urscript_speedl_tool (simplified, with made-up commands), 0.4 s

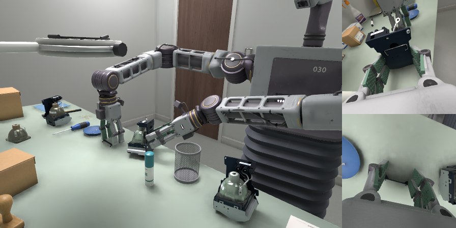R -221 374 816, 5 100 6, 74 0 -67, 62. L -43 331 731, -84 53 15, 24 11 96, 65. Camera 397, 1 31 95, 100 -3 0

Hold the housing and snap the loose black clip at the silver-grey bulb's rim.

right: speedl(in_tool([0.004, 0.028, -0.064, -0.16, 0.19, 0.26]), a=5)
right: rq_move(136)
left: speedl(in_tool([0.000, 0.000, 0.000, 0.00, 0.00, 0.00]), a=5)
left: rq_move(129)
